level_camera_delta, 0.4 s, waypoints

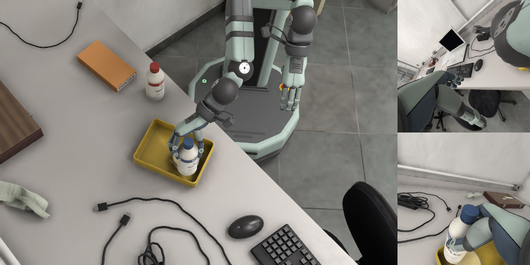R 40 1341 672, 0 81 -58, -99 -6 -9, 46, tips 13 6 105, 17 63 105, 3 66 105, -11 63 102. L 294 1224 807, 0 100 0, 6 0 100, 81, tips 13 10 103, 18 -89 104, 3 -89 105, -11 -90 102. Camera 2389, 5 87 48, 100 -5 0

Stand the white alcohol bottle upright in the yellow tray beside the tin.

R445498529500550500485t500527496i500485497m500491499r500496499 L500500500500500500500
